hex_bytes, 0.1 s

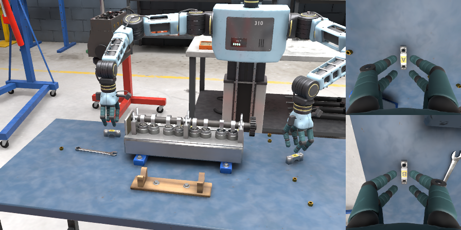R -259 646 1376, 0 100 0, -12 0 -99, 25, tips 18 -21 131, 19 20 131, -19 20 131, -19 -21 131. L 436 648 1161, -1 100 0, 40 0 -92, 25, tips 19 20 131, 19 -21 131, -19 -21 131, -19 20 131. Base. Camera 1516, 0 41 91, 100 1 0

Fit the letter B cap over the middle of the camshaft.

7FA806853800800800C69800800800800800800800800800800800800800800800800800800C62800800800800800800800800800800800800800800800
